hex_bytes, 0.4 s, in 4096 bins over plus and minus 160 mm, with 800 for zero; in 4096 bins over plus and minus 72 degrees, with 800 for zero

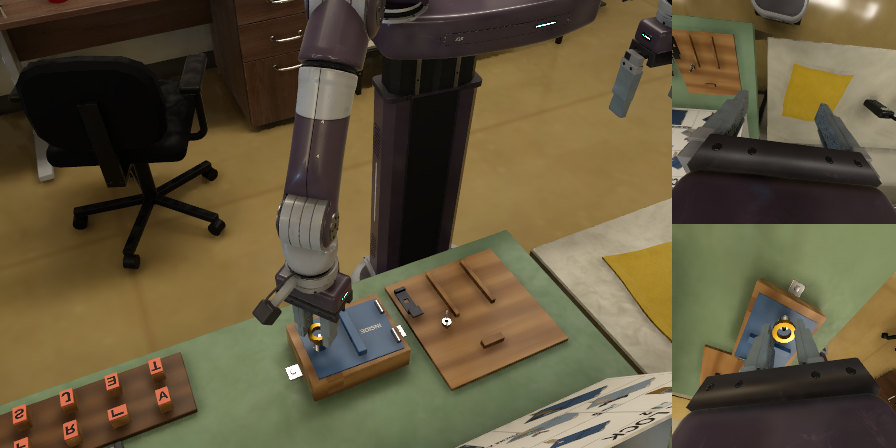R -41 728 525, 1 100 0, -88 1 48, 31. L 454 494 763, 0 100 0, 95 0 30, 94. Base. Camera 818, -1 70 72, 100 2 0

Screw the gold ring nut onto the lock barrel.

7F380286F7FA802800FEA800800800800800800000800800800
